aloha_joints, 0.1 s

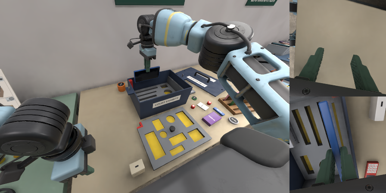R joints 136 19 -111 44 -67 93 -68, 668 -248 1039, -1 0 -100, 100 0 -1, 11. L joints 127 32 -92 132 98 -87 10, 340 95 954, 0 0 -100, 100 1 0, 49. Torso joints 397. Base. Head -23 43. Camera 195 -32 1306, 67 -29 -68, -39 -92 0
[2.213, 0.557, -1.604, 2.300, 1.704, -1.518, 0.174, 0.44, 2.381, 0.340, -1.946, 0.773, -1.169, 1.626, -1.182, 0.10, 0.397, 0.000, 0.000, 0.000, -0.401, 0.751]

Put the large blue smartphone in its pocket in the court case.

[2.213, 0.558, -1.604, 2.303, 1.703, -1.518, 0.175, 0.44, 2.323, 0.375, -1.951, 0.854, -1.196, 1.539, -1.137, 0.00, 0.397, 0.000, 0.000, 0.000, -0.398, 0.750]
